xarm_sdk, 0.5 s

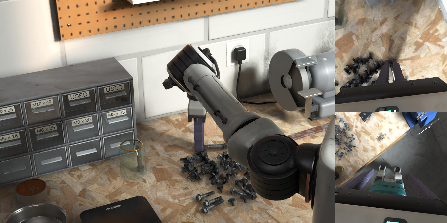R 305 7 1206, 0 0 -100, 0 -100 0, 128. L 533 553 913, 6 1 -100, 97 24 6, 15. Camera -770 90 1750, 81 35 -46, 38 -93 -4
right.set_servo_cartesian([304.8, 6.5, 1206.2, -179.9, 0.0, 0.0])
right.set_gripper_position(850)
left.set_servo_cartesian([533.2, 552.8, 913.2, 176.3, 0.1, 104.2])
left.set_gripper_position(102)

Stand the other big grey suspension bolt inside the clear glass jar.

left.set_servo_cartesian([531.8, 555.6, 918.8, 176.3, 0.1, 107.6])
left.set_gripper_position(75)
